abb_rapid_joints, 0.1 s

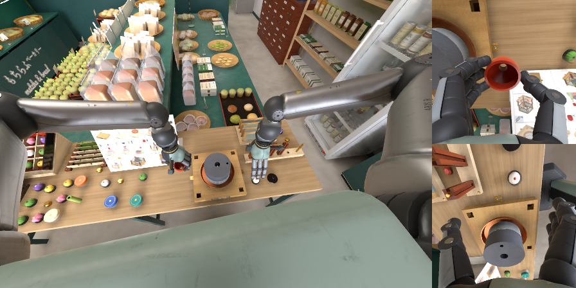R joints 99 51 -124 125 -65 -10 -12, 400 -251 190, 0 -1 -100, -99 13 0, 126, tips 0 -82 141, 23 81 143, 0 81 143, -23 81 143. L joints 91 26 -111 110 -71 -6 73, 447 99 188, -1 0 -100, 18 98 0, 52, tips 0 33 145, 23 -29 146, 0 -36 147, -23 -29 146. Torso joints 930. Base. Camera 132 -14 803, 54 -11 -84, -19 -98 0
T_ROB_R: MoveAbsJ [99.2,50.9,-123.5,125.1,-65.1,-10.2,-12.2], vmax, fine, tool0;
T_ROB_R: g_MoveTo 126.1;
T_ROB_R: Set_thumb [0.0,-82.3,141.4];
T_ROB_R: Set_index [23.0,80.6,142.8];
T_ROB_R: Set_middle [0.0,80.7,143.1];
T_ROB_R: Set_ring [-23.0,80.9,142.6];
T_ROB_L: MoveAbsJ [90.8,25.9,-110.6,110.3,-70.5,-6.2,72.8], vmax, fine, tool0;
T_ROB_L: g_MoveTo 52.3;
T_ROB_L: Set_thumb [0.0,33.5,144.6];
T_ROB_L: Set_index [23.0,-28.7,146.0];
T_ROB_L: Set_middle [0.0,-36.5,146.7];
T_ROB_L: Set_ring [-23.0,-28.5,145.9];
Set_torso [929.6];
Set_base [0.0,0.0,0.0];

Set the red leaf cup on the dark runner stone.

T_ROB_R: MoveAbsJ [98.7,49.7,-123.3,122.8,-64.8,-9.1,-13.1], vmax, fine, tool0;
T_ROB_R: Set_thumb [0.0,-82.2,141.5];
T_ROB_R: Set_index [23.0,81.2,142.4];
T_ROB_R: Set_middle [0.0,80.6,143.2];
T_ROB_R: Set_ring [-23.0,81.6,142.8];
T_ROB_L: MoveAbsJ [90.4,25.7,-110.9,107.9,-70.1,-5.4,70.8], vmax, fine, tool0;
T_ROB_L: g_MoveTo 37.6;
T_ROB_L: Set_thumb [0.0,23.5,142.7];
T_ROB_L: Set_index [23.0,-27.2,145.6];
T_ROB_L: Set_middle [0.0,-23.5,144.7];
T_ROB_L: Set_ring [-23.0,-26.2,145.6];
Set_base [-24.9,1.9,-2.9];
